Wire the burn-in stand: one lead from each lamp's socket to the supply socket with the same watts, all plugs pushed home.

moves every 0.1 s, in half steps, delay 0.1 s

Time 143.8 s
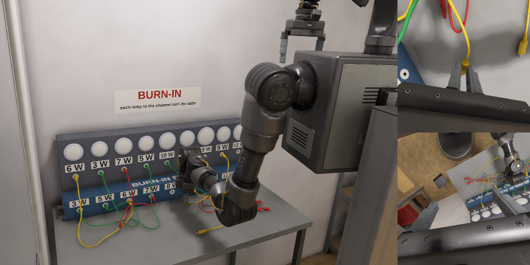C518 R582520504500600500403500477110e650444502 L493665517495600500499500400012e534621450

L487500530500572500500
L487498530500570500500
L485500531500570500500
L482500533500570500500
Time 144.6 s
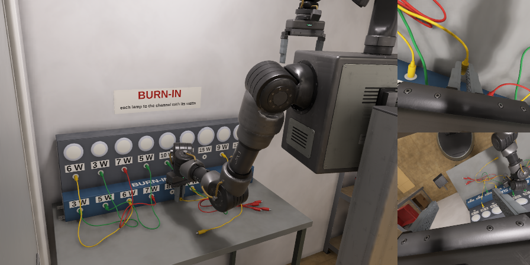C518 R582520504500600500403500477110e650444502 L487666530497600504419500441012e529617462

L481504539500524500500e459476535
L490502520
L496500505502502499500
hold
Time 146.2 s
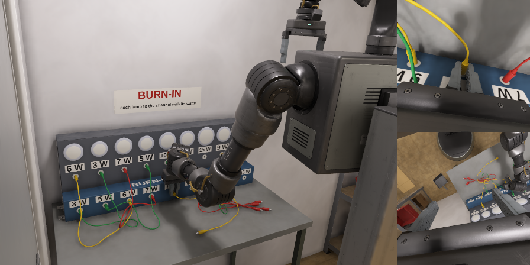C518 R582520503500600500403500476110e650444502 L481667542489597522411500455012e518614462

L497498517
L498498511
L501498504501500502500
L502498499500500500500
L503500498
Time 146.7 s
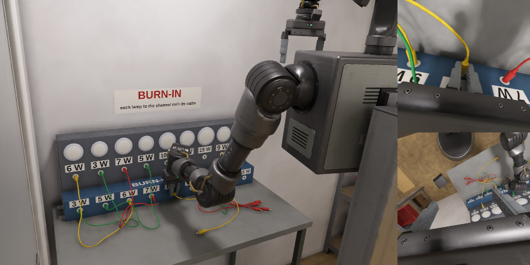C518 R582520504500600500403500477110e650444502 L481667542488597522411499454012e518615461

hold
hold
hold
hold
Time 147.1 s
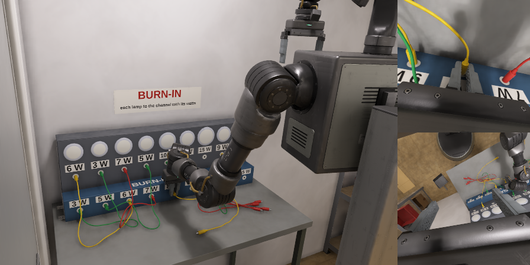C518 R582520504500600500403500477110e650444502 L481667542488597522411500454012e518615461

L502498499499500498517
hold
hold
hold
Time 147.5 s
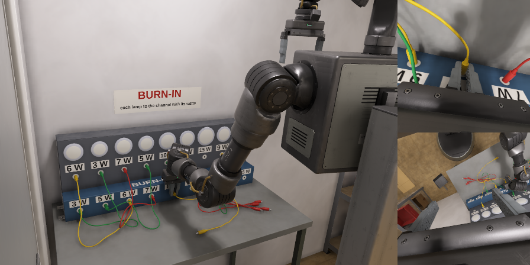C518 R582520504500600500403500477110e650444502 L481667541489597522411500454021e519615461

L502500499
hold
L502498499
L509478486
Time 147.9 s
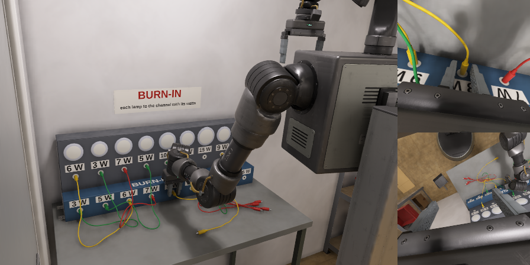C518 R582520504500600500403500477110e650444502 L481667541489597522411500454029e519615461

L521460467501496502500
L542454439502480503500
L560460416505462504500
L571472405508446507500
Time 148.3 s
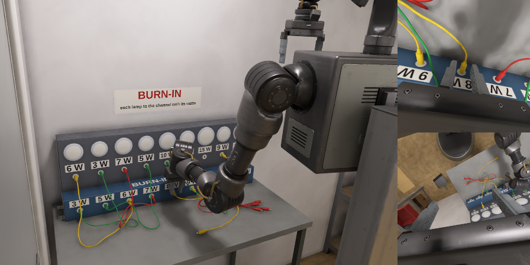C518 R582520504500600500403500477110e650444502 L485661535487597522414500450029e527618458

L574484401509438508500
L575490400507432510500
L575494400507430510500e426486383
L577496399507428510500
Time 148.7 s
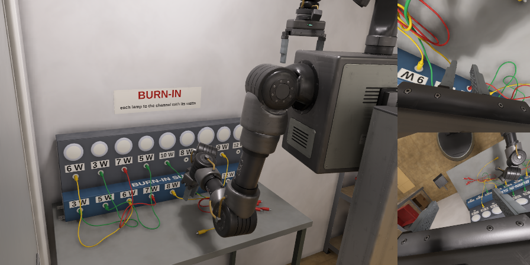C518 R583520504500600500403500477110e650444502 L499656516473594519441499420029e529622433

L577500399506430511500
L573512404503438510500
L565530412502448509500
L539548441499464506500
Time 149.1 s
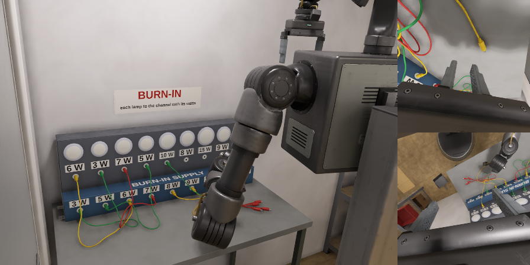C518 R582520504500600500403500477110e650444502 L516657494458591505488500401029e514617419

L514554472498480501500
L501538492500490500500
L500516497
hold
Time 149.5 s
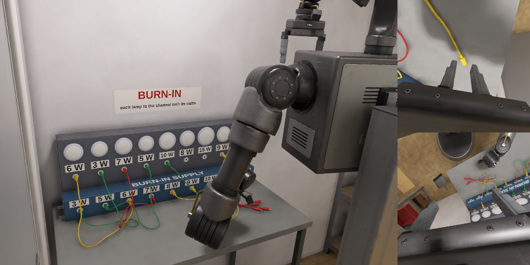C518 R582520504500600500403500477110e650444502 L519665488456590500501500400029e512616419

L502500499
hold
L492510499
L474530499499504498500
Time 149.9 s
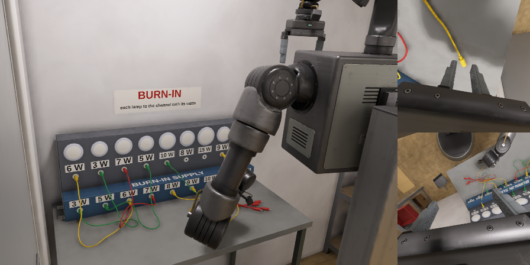C518 R582520504500600500403500477110e650444502 L519665488456590500501501400029e512616419

L463542500
L463542500500504500500
L476532501
L487516500
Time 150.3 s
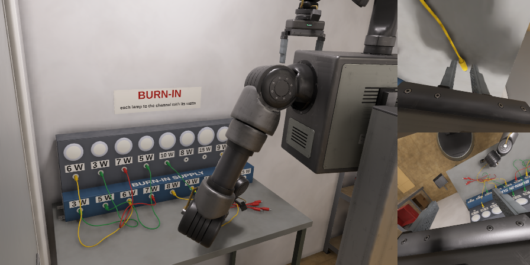C518 R582520504500600500403500477110e650444502 L513672488456590500499500400029e507614418

hold
hold
hold
L500500500500500500472
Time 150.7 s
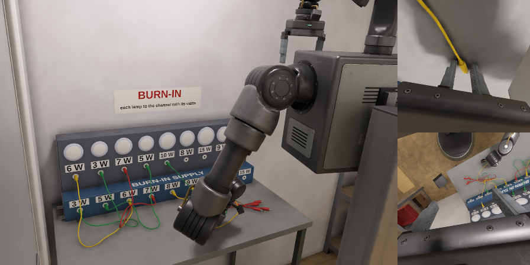C518 R582520504500600500403500477110e650444502 L511674488456590501499500400029e506613419

hold
hold
hold
hold
